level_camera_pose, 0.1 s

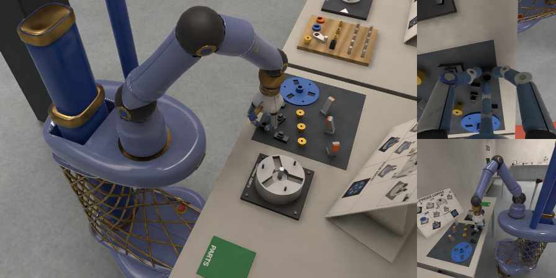R 163 939 802, 0 100 0, -43 0 90, 22, tips 0 -18 147, 17 10 146, -17 10 146. Base. Camera 1817, -1 78 62, 100 2 0
R541735451500600500457500590022t500500500i500500500m500500500 B500500500

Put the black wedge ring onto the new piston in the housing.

R542729444500600500472500596007t500507497i491495496m510495496
